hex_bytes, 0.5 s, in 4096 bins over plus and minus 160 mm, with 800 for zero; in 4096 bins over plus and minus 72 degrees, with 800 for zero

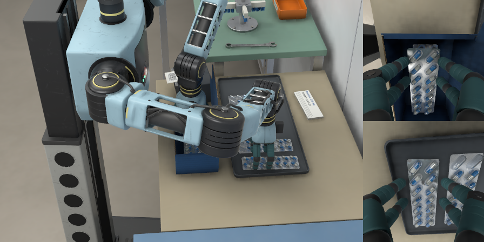R 185 1132 1227, -1 100 0, 1 0 100, 53, tips 19 -35 131, 19 35 131, -19 35 131, -19 -35 131. L -7 1098 1334, -1 99 11, 100 0 4, 43, tips 19 30 131, 19 -29 131, -19 -30 131, -19 29 131. Base. Camera 1961, -2 63 78, 100 3 0

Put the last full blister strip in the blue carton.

80280A8508008008008538008008008008008008008008008008008007FE80785E80080080093F80086980580077F811800779811800892812800800800
